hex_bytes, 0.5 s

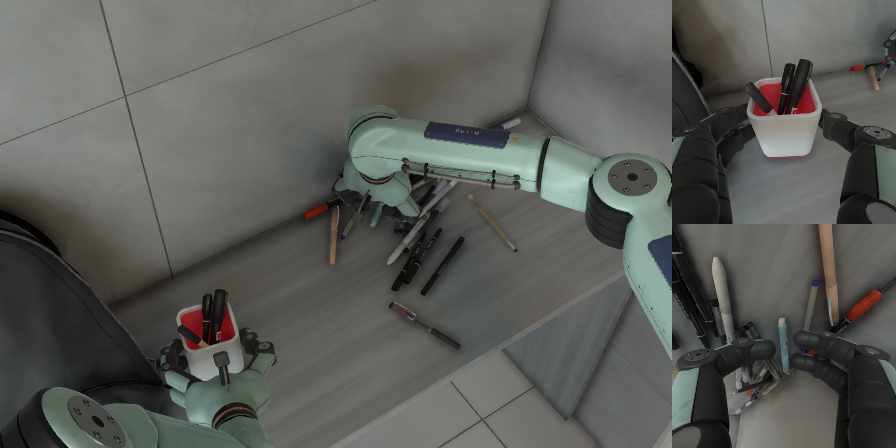R 74 1068 945, 5 93 37, -88 -13 46, 18, tips 0 -21 158, 15 19 160, -15 19 160. L -185 1033 631, -29 41 86, 95 0 32, 77, tips 0 52 177, 15 -48 178, -15 -48 178. Camera 1105, 0 76 65, 100 0 0

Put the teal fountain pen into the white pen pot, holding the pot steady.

85181091A8047E58ADE1A8008008008008008008008008008007FF800800800800979800800800800800800800800800
